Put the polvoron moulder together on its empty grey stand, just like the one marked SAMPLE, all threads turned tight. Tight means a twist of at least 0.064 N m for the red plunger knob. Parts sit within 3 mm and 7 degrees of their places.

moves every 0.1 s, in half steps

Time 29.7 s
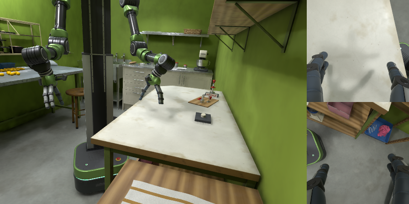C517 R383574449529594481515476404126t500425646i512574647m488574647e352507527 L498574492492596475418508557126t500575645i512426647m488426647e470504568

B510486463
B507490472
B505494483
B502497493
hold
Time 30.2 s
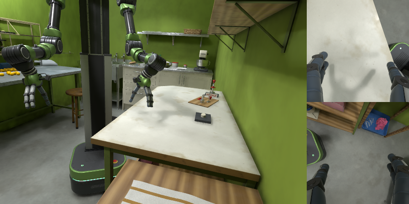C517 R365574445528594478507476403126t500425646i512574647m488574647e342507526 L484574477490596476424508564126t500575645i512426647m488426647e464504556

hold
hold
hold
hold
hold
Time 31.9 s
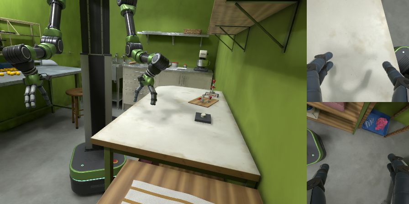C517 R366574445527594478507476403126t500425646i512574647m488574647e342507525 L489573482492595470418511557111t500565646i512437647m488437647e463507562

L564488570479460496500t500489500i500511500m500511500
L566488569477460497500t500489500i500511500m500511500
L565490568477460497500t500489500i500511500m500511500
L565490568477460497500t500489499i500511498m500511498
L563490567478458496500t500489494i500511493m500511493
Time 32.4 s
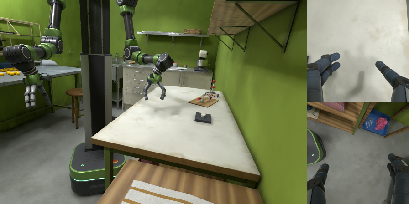C517 R366574445527594478507476403126t500425646i512574647m488574647e342507525 L504571497506588453405520525075t500547645i512455646m488455646e458512579

L563490567478458496500t500489489i500512488m500512488
L563490567478458496500t500487485i500512486m500512486
L563490567478458496500t500488489i500511490m500511490
L563490567478458496500t500489494i500511495m500511495
L563492567478460496500t500490498i500510499m500510499
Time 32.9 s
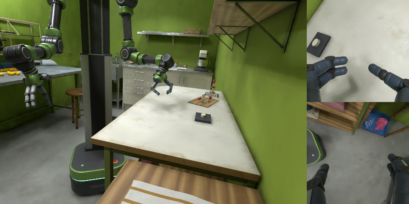C517 R366574445527594478507476403126t500425646i512574647m488574647e342507525 L518568510524579444403524492038t500528630i512473631m488473631e450514589

L565492568478460496500t500494500i500505500m500505500
L568490570478458496500t500495500i500505500m500505500
L573490574476458495500t500499499i500501499m500501499
L578490581478458496500t500496498i500503499m500503499
L584492587478460496500t500499500i500501500m500501500
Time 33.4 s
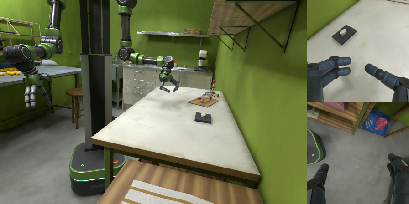C517 R366574445527594478507476403126t500425646i512574647m488574647e342507525 L534566525543569441411522460025t500521629i512479630m488479630e445514594

L590490589478460496500t500496499i500502500m500502500
L592492593479462496500t500495498i500504499m500504499
L594492594479462496500t500499500i500501500m500501500
L594492594481466497500t500498500i500502500m500502500
L592492593483468498500t500502502i500499501m500499501
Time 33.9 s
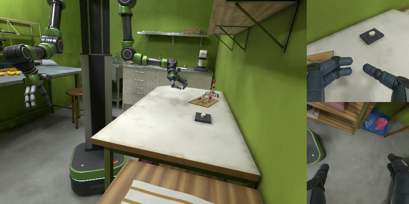C517 R366574445527594478507476403126t500425646i512574647m488574647e342507525 L553565543558560445424516437020t500518628i512482630m488482630e449514594

L594492594486470497500
L594494594486472497500t500502501
L594494594486472497500
L594492594486472497500
L594492594487474498500
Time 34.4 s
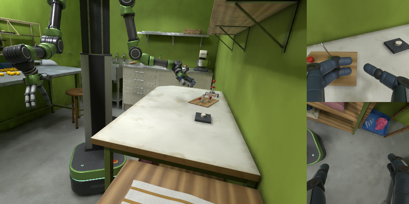C517 R366574445527594478507476403126t500425646i512574647m488574647e342507525 L573564562569553451439509422022t500520629i512481631m488481631e462513596

L594492594487474498500
L591494590487476498500
L587494586487476498500
L573494574490480497500
L557494560492482498500
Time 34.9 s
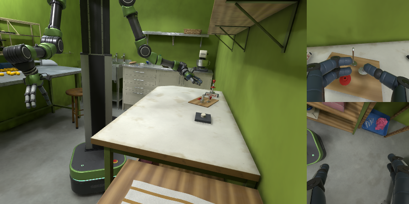C517 R366574445527594478507476403126t500425646i512574647m488574647e342507525 L594563582578548460454501411022t500520629i512481631m488481631e478508602

L533494537
hold
hold
hold
hold
hold
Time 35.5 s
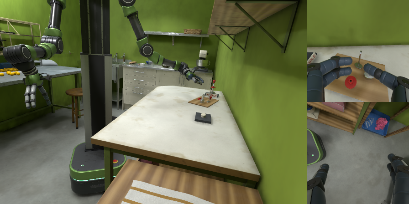C517 R366574445527594478507476403126t500425646i512574647m488574647e342507525 L597562585580547462457500410022t500520629i512481631m488481631e482506603

hold
L496498503
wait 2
L497496501
R497502501 L497496501
R497506501e501506498 Le496508498
R497510501e501512498
R497516501e500518500 Le492522498
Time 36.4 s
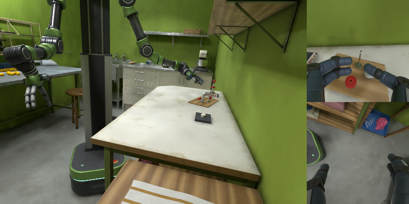C517 R366575445527594478507476403126t500425646i512574647m488574647e342507525 L597562585580547462457500410022t500520629i512481631m488481631e481507603

R497520501e500522500 Le492526498
R499524502e500524500 L497496501e490530497
R499528502e500528500 Le490534497
R499530502e500532500 Le490536497
R496534503e500536500 Le490540497
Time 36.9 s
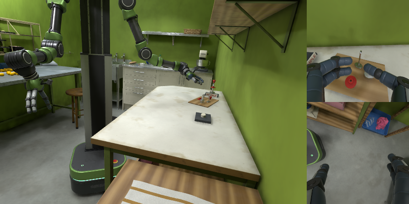C517 R366580445527594478507476403126t500425646i512574647m488574647e342513525 L597562585580547462457500410022t500520629i512481631m488481631e479513603

R496538503e500540500 Le490544497
R497542501e501544498 Le490548497
R497546501e501546498 Le490552497
R497548501e501550498 Le492554498
R497550501e501552498 Le494554499
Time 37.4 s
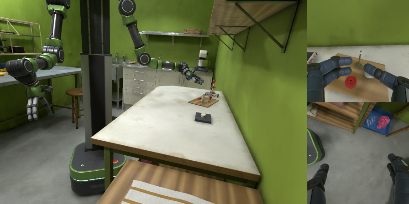C517 R366589445527594478507476403126t500425646i512574647m488574647e342522525 L597562585580547462457500410022t500520629i512481631m488481631e477523602

R497552501e501552498 Le496554498
R497554501e501552498 Le496554498
R499556502e501552498 Le498554499
R499558502e501552498 Le500554500
R499558502e501552498 Le502552501
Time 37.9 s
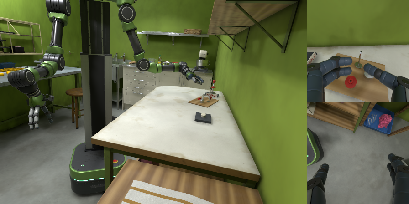C517 R366601445527594478507476403126t500425646i512574647m488574647e342533525 L597562585580547462457500410022t500520629i512481631m488481631e476535602

R497558501e501552498 Le502552501
R497556501e501552498 Le504552502
R497554501e501552498 Le504552500
R497552501e501552498 Le506550501
R497552501e501552498 Le508550502
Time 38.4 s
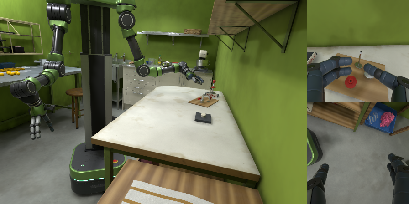C517 R366613445527594478507476403126t500425646i512574647m488574647e342544525 L597562585580547462457500410022t500520629i512481631m488481631e477546602

R497552501e501552498 Le508550502
R499552502e501552498 Le510550503
R499552502e501552498 Le510548503
R499550502e500552500 Le512548504
R497548501e500552500 Le512548504
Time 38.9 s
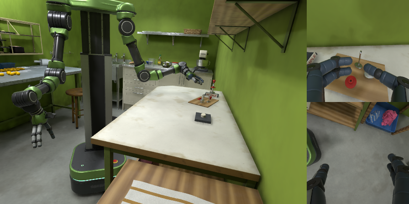C517 R366624445527594478507476403126t500425646i512574647m488574647e342556525 L597562585580547462457500410022t500520629i512481631m488481631e479556603

R497544501e500554500 Le514548503
R497540501e500554500 Le516548504
R499538502e500548500 Le514542503
R499534502e500540500 Le512534504
R499532502e501532498 Le510528503
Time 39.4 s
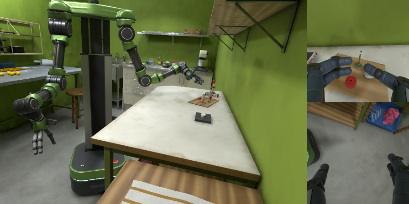C517 R366633445527594478507476403126t500425646i512574647m488574647e342566525 L597562585580547462457500410022t500520629i512481631m488481631e482566603

R497528501e501526498 Le508522502
R497524501e501522498 L499500502e508520502
R497518501e501518498 Le506516501
R497514501e501514498
Re501508498
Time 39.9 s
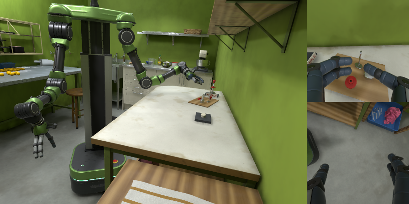C517 R366638445527594478507476403126t500425646i512574647m488574647e342571525 L597562585580547462457500410022t500520629i512481631m488481631e483569604

hold
hold
hold
L504510496495500488500
L513524487489500477500
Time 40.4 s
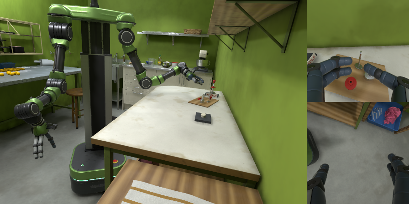C517 R366638445527594478507476403126t500425646i512574647m488574647e342572525 L598563585581544461457500410022t500520629i512481631m488481631e483570604

L521536479485500468500
R500500500 L529542478482500460500
L532546476481500457500
L538546474481500457500
L546538471484498465500
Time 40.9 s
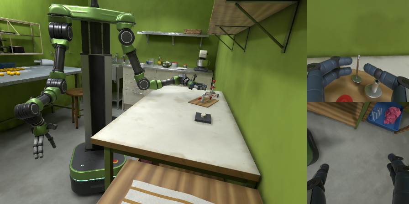C517 R366638445527594478507476403126t500425646i512574647m488574647e342571525 L605571579589514457456500410022t500520629i512481631m488481631e479572602

L550528471487498476500
L546516476494500486500
L536508482
L521500490499500497500
L509498496
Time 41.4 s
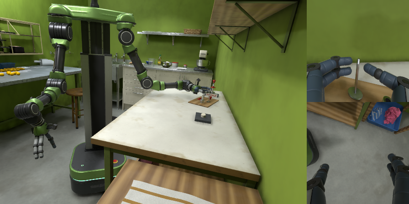C517 R366638445527594478507476403126t500425646i512574647m488574647e342571525 L614574574590505457457500410022t500520629i512481631m488481631e486569601

hold
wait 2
L499498502t500499500i500501500m500501500
L500498500t500498499i500502499m500502499
R497500501 Lt500495500i500505500m500505500
Li500505500m500505500
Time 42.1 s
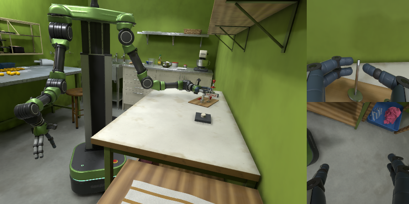C517 R366639445527594478507476403126t500425646i512574647m488574647e342571525 L614574574590505457457500410016t500517629i512484630m488484630e486569601

Lt500496500i500505500m500505500
Lt500495500i500505500m500505500
Lt500495500i500505500m500505500
Lt500495500i500505500m500505500
Lt500495500i500505500m500505500
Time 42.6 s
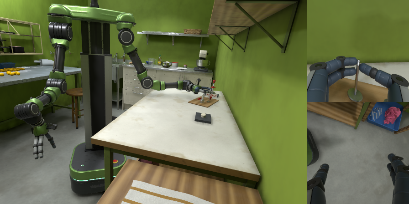C517 R366639445527594478507476403126t500425646i512574647m488574647e342571525 L614574574590505457457500410003t500511630i512490631m488490631e486569601

Lt500499500i500501500m500501500
Lt500498499i500501499m500501499
Lt500498498
hold
hold
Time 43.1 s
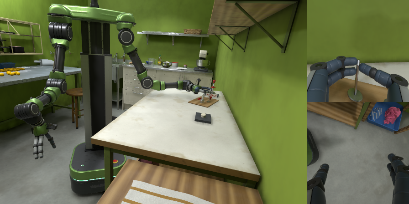C517 R366639445527594478507476403126t500425646i512574647m488574647e342571525 L614574574590505457457500410003t500510629i512491631m488490631e486569601

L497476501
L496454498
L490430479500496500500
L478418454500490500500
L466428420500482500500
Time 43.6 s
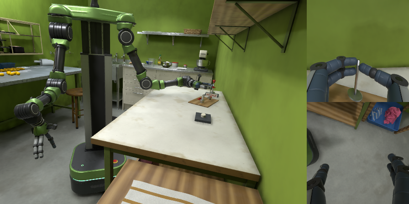C517 R366639445527594478507476403126t500425646i512574647m488574647e342571525 L613565571591505459459500409003t500510629i512490631m488490631e484570599

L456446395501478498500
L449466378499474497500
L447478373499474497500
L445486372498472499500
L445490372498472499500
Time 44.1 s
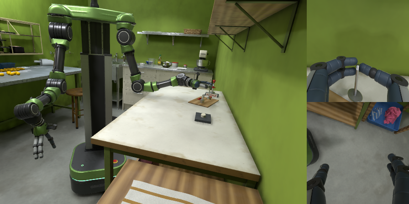C517 R366639445527594478507476403126t500425646i512574647m488574647e342571525 L603558544597506478478501402001t500509629i512491630m488491631e471575590

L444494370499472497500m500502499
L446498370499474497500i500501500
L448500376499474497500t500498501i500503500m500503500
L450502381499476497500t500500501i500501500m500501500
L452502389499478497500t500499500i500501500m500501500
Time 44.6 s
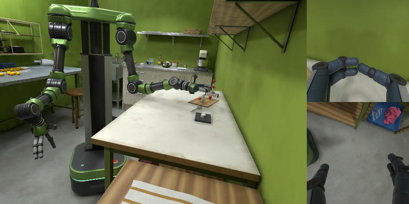C517 R366639445527594478507476403126t500425646i512574647m488574647e342572525 L592559518600505498498501400000t500508629i512493630m488493630e465576582

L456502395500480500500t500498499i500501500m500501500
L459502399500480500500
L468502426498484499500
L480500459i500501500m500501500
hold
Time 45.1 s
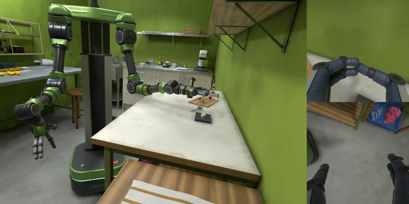C517 R366639445527594478507476403126t500425646i512574647m488574647e342572525 L586560502600505509509500400000t500506628i512494630m488494630e467574573

hold
Lt500499500
Lm500501500
hold
L496500509509506500500t500503500i500497500m500497500
L492504516517512497500t500510501i500491500m500491500
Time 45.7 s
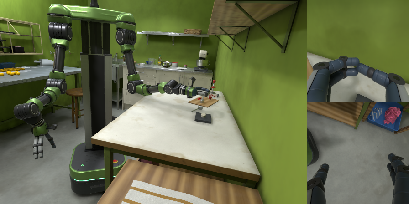C517 R366639445527594478507476403126t500425646i512574647m488574647e342572525 L586560502600504508508501400000t500506629i512494630m488494630e466574573

L489508526527520495500t500513501i500488500m500487500
L488510530534524495500t500511501i500490501
L487510531537528494500i500494500
L485508530538530495500i500497500
L485508530538530495500
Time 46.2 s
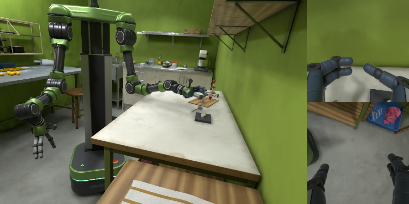C517 R366639445527594478507476403126t500425646i512574647m488574647e342572525 L583562507600501492492524403021t500520630i512482630m488482630e462576580

L483508530538530495500
L486508529539530493500
L486508529539528493500
L488508530539528493500
L487510531538528495500
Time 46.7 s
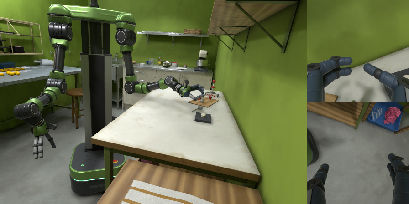C517 R366639445527594478507476403126t500425646i512574647m488574647e342572525 L580564513596502472475551418022t500520630i512481631m488481630e459578585

L486512533538528495500
L486512533538528495500
L487512531540528495500
L487512531540528495500
L487512531540528495500
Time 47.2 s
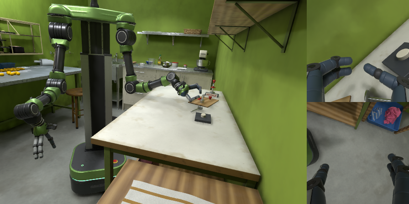C517 R366639445527594478507476403126t500425646i512574647m488574647e342572525 L578567519588509454463573443022t500520630i512481631m488481630e460578587

L487512531538528495500
L487512531538528496500
L487514531538528496500
L488514530540528495500
L488514530540528495500
